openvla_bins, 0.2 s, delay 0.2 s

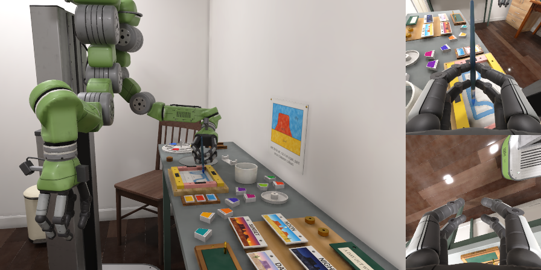R -279 190 634, -1 98 20, 16 -20 97, 30, tips 18 -23 147, 18 22 146, -18 23 147, -18 -23 147. L -1 85 1157, -14 66 -74, -99 -4 15, 3, tips 19 8 146, 18 -11 145, -18 -10 145, -18 10 146. Base. Camera 413, 1 -98 -20

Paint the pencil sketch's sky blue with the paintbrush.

128 128 128 128 128 128 59 128 128 128 128 128 128 128 128 128 128 128 128 113 128 125 128 128 128 0 128 128 128 128 128 128 128 128 128 128 128 128 128 128 128
